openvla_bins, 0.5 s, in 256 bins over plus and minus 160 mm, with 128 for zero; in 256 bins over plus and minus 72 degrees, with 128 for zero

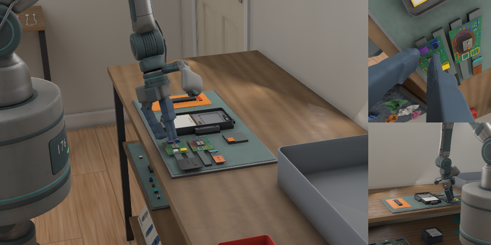R -36 35 1629, 24 97 9, 84 -17 -51, 18. Base. Camera 706, -4 -92 -39

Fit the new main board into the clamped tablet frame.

126 126 123 138 174 150 87 128 128 128
